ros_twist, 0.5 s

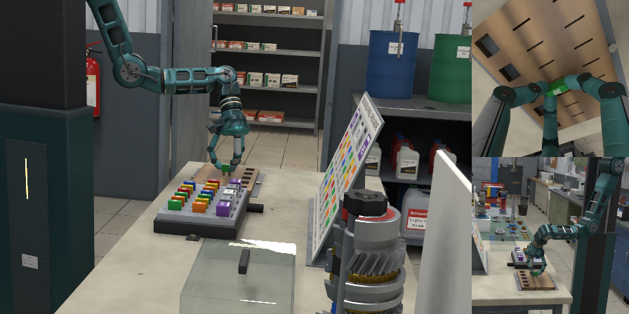R 226 -369 51, 1 0 -100, 75 66 0, 18, tips 0 -12 152, 26 15 152, -9 5 152. Base. Camera -1278 -896 480, 92 31 -25, 33 -94 5

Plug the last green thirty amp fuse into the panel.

twist: {linear: {x: -0.103, y: 0.007, z: 0.108}, angular: {x: 0.00, y: 0.00, z: 0.00}}
gripper: {position: 0.003}
thumb: {thumb_x: 0.000, thumb_y: 0.008, thumb_z: -0.006}
index: {index_x: -0.009, index_y: -0.006, index_z: -0.005}
middle: {middle_x: 0.009, middle_y: -0.006, middle_z: -0.010}
cmd_vel: {linear: {x: 0.000, y: 0.000}, angular: {z: 0.000}}
